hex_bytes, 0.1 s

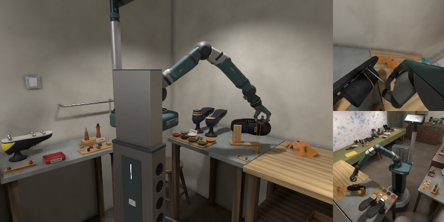R 578 333 1256, -6 99 16, 99 8 -11, 0, tips 18 39 107, 19 51 108, 7 45 63. Base. Camera 495, 0 19 98, 100 0 0

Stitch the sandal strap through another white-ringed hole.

83B80681380A80C807FF4800800800800800800800800800800800800
